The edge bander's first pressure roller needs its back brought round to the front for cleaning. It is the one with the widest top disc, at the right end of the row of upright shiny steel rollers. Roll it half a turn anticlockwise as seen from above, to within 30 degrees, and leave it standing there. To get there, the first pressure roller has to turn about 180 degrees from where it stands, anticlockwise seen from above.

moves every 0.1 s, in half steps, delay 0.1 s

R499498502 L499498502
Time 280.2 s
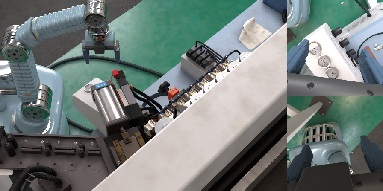C554 R282829431500600500400500500094e263805501 L455822520500600500600500500094e385799522

L500496502499504496500
L502492501500510490500
R500496502 L504484501500518484500
L504472501501524477500
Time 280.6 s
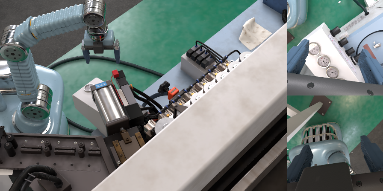C554 R282829432500600500400500500094e263805501 L456821520504600500600496495094e383799522

L506462501502528473500
L508454498501530471500
L511448493501528471500
L512444489501528471500
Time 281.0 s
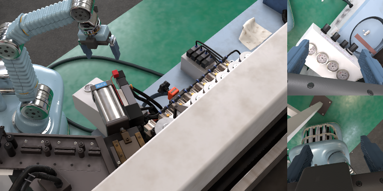C554 R282829432500600500400500500094e263805501 L457814520523597498594478475094e378800525

L513442485501528471500e487502507
L514440480501530471500
L516440474501530471500
L519440467501530471500
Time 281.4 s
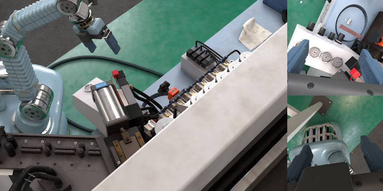C554 R282829432500600500400500500094e263805501 L460802516541591492581460457094e376800528

L521440460502528473500
L526442453502528473500
L530444444499528471500
L531446439499530471500
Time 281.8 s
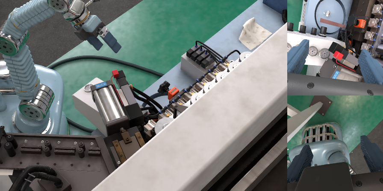C554 R282829432500600500400500500094e263805501 L465790506555582483561447441094e378800529

L535450432501530471500e520498491
L539454423501530471500
L544460418499528471500
L549464412499530471500
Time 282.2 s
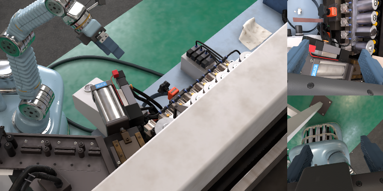C554 R282829432500600500400500500094e263804501 L472781491566569471536437431094e383799528

L552470408499530471500
L556474405501530471500
L557480404499528471500
L563486403499530471500
